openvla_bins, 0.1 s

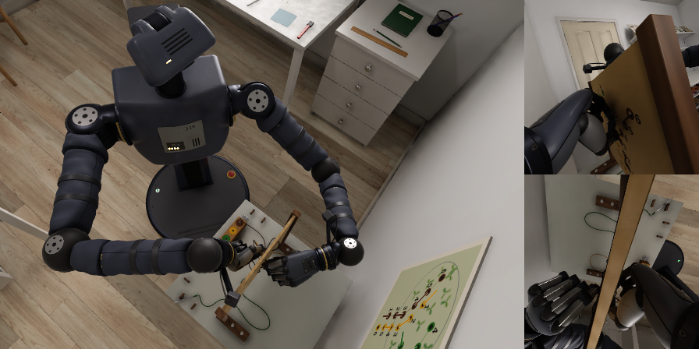R -1 203 831, 79 -18 59, -41 55 72, 0, tips 17 37 106, 19 53 108, 7 44 64, -10 42 57, -22 42 52. L 7 236 819, -83 23 50, 50 -7 86, 0, tips 18 -37 106, 19 -52 107, 6 -44 64, -10 -42 57, -21 -41 52. Base. Camera 1791, 9 -44 -89

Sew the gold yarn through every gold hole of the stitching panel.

128 128 128 128 128 128 11 128 126 128 128 131 128 128 128 130 128 128 128 128 127 129 128 128 128 128 128 128 1 128 128 128 128 128 128 128 128 128 128 128 128 128 128 128 128 128 128
